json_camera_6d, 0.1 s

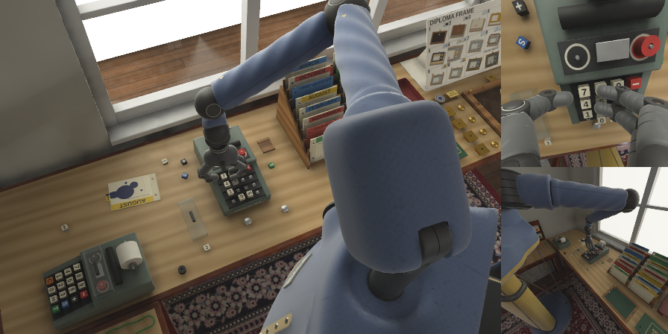R -90 35 1486, 4 53 85, 97 -20 9, 35, tips 0 -30 158, 15 28 160, -15 27 160. Base. Camera 1357, 3 -54 -84
{"arm": {"position": [-0.090, 0.035, 1.486], "rotation": [-0.220, -0.822, 0.526, 0.975, -0.204, 0.088], "gripper": 0.035, "thumb": [0.000, -0.030, 0.158], "index": [0.015, 0.028, 0.160], "middle": [-0.015, 0.027, 0.160]}, "base": [0.000, 0.000, 0.000]}

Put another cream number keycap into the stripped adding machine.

{"arm": {"position": [-0.092, 0.033, 1.482], "rotation": [-0.220, -0.822, 0.526, 0.975, -0.205, 0.088], "gripper": 0.035, "thumb": [0.000, -0.030, 0.158], "index": [0.015, 0.028, 0.160], "middle": [-0.015, 0.028, 0.160]}, "base": [0.000, 0.000, 0.000]}
